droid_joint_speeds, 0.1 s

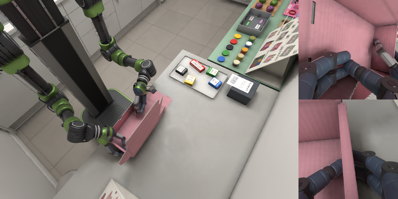R joints 6 -5 119 45 -80 68, 572 -183 23, 73 0 -68, 6 -100 5, 3, tips 0 -11 143, 12 9 147, -12 9 145. L joints 0 -7 114 86 -70 96, 504 19 56, 39 -69 -60, 7 -63 77, 0, tips 0 2 142, 12 -5 146, -12 -5 146. Torso joints 556. Base. Camera 850 -193 844, -38 33 -87, 76 64 -9

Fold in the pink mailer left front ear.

[0.00, 0.00, 0.00, 0.00, 0.00, 0.00, 1.00, 0.000, 0.000, 0.000, 0.000, 0.000, 0.000, 0.000, 0.000, 0.000, 0.75, 0.09, -0.14, 0.23, -0.72, -0.08, 1.00, 0.000, 0.000, 0.000, 0.000, 0.000, 0.000, 0.000, 0.000, 0.000, 0.000, 0.000, 0.000, 0.00]
